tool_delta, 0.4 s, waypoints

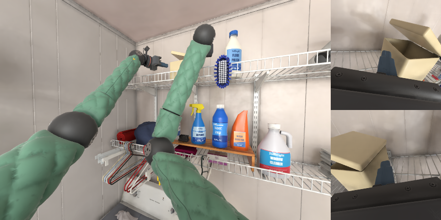R 193 -265 718, 17 9 98, 99 1 -17, 0. L 3 -267 826, 81 0 59, 59 0 -81, 0. Head -17 1. Camera 851, 0 4 100, 100 0 0

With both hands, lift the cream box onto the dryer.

R492504536 L490497536500500500501
